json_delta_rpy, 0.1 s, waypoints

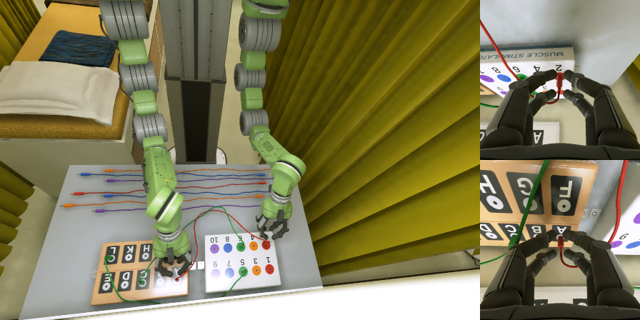R 703 -60 86, 43 4 -90, -8 100 1, 8, tips 18 -12 147, 18 12 146, -18 14 147, -18 -14 147. L 624 241 107, 44 -4 -90, 9 100 0, 9, tips 18 12 147, 18 -12 147, -18 -14 146, -18 13 147. Base. Camera 795 4 851, -51 19 -84, 10 98 16

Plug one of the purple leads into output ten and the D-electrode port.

{"right": {"position": {"x": -16.3, "y": -2.4, "z": 30.3}, "rotation": {"roll": 0.0, "pitch": 0.1, "yaw": 0.0}, "grip": 0.07, "thumb": {"thumb_x": 0.0, "thumb_y": -0.1, "thumb_z": 0.1}, "index": {"index_x": 0.0, "index_y": 0.8, "index_z": 0.3}, "middle": {"middle_x": 0.0, "middle_y": -0.4, "middle_z": -0.4}, "ring": {"ring_x": 0.0, "ring_y": 1.3, "ring_z": -0.3}}, "left": {"position": {"x": -11.7, "y": 1.4, "z": 22.2}, "rotation": {"roll": 0.0, "pitch": 0.1, "yaw": 0.0}, "thumb": {"thumb_x": 0.0, "thumb_y": 0.3, "thumb_z": 0.5}, "index": {"index_x": 0.0, "index_y": 0.1, "index_z": 0.4}, "middle": {"middle_x": 0.0, "middle_y": 1.3, "middle_z": 0.0}, "ring": {"ring_x": 0.0, "ring_y": -1.2, "ring_z": 0.0}}, "base": {"forward": 0.6, "left": -0.2, "turn_left": 0.0}}
